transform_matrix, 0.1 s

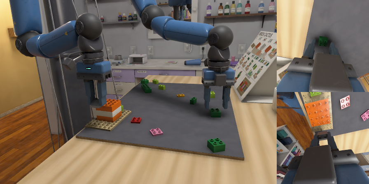R 334 -177 103, 0 0 -100, 94 34 0, 30. L 589 129 51, 0 0 -100, -82 -58 0, 49. Base. Camera 867 -552 321, -66 70 -29, 74 67 -5
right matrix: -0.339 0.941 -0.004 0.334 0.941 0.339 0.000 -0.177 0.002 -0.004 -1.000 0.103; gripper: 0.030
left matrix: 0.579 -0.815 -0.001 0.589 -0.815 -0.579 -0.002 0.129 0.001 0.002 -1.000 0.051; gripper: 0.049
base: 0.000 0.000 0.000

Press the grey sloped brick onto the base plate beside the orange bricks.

right matrix: -0.338 0.941 -0.005 0.333 0.941 0.338 0.001 -0.176 0.003 -0.005 -1.000 0.096; gripper: 0.000
